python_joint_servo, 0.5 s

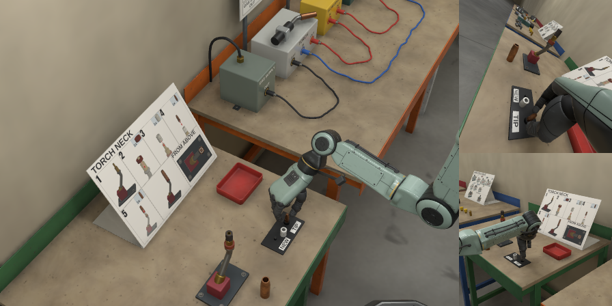R joints 10 -2 99 35 -82 -67, 495 58 42, 1 2 -100, 53 85 2, 11, tips 19 35 148, 21 77 149, 9 53 78, -13 50 71. Torso joints 774. Camera 101 1042 1434, 35 -59 -73, -87 -50 -2
arm.servo_j([0.166, -0.027, 1.728, 0.617, -1.440, -1.175])
arm.gripper.move(0.011)
arm.move_thumb(0.019, 0.035, 0.148)
arm.move_index(0.021, 0.077, 0.149)
arm.move_middle(0.009, 0.053, 0.078)
arm.move_ring(-0.013, 0.050, 0.071)
torso.move(0.774)

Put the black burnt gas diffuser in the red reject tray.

arm.servo_j([0.164, -0.027, 1.819, 0.611, -1.503, -1.128])
arm.gripper.move(0.018)
arm.move_thumb(0.019, 0.030, 0.148)
arm.move_index(0.020, 0.082, 0.150)
arm.move_middle(0.008, 0.052, 0.088)
arm.move_ring(-0.013, 0.048, 0.079)
